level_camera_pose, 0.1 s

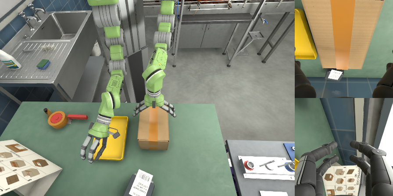R -269 646 160, -33 46 -82, -17 -89 -43, 26, tips 18 -21 147, 18 21 146, -18 21 147, -18 -21 146. L 3 692 383, -1 98 -17, 100 0 -5, 126, tips 18 100 127, 18 -101 130, -18 -102 129, -18 102 128. Base. Camera 897, -4 82 58, 100 5 0
R433662290467546418483411457026t500500500i500500500m500500500r500500500 L501673346499598483600500495126t500500500i500500500m500500500r500500500 B500500500

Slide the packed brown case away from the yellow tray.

L500673346499598483600500495126t500501499i500498499m500499499
